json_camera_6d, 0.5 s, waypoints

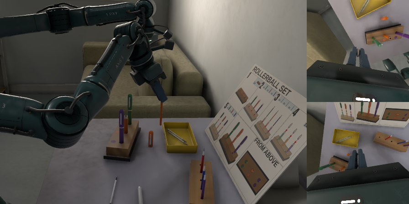R 24 -16 907, 42 74 52, 43 35 -83, 5. L -37 -115 1107, -6 92 39, -54 30 -79, 11. Base. Camera 548, 5 -92 -39
{"right": {"position": [0.024, -0.016, 0.907], "rotation": [0.800, -0.573, 0.176, 0.431, 0.346, -0.833], "gripper": 0.005}, "left": {"position": [-0.037, -0.115, 1.107], "rotation": [0.840, 0.256, -0.479, -0.540, 0.302, -0.786], "gripper": 0.011}, "base": [0.000, 0.000, 0.000]}

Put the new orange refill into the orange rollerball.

{"right": {"position": [-0.067, -0.072, 0.955], "rotation": [0.802, -0.571, 0.177, 0.431, 0.346, -0.833], "gripper": 0.007}, "left": {"position": [-0.037, -0.116, 1.107], "rotation": [0.840, 0.255, -0.479, -0.540, 0.302, -0.786], "gripper": 0.000}, "base": [0.000, 0.000, 0.000]}
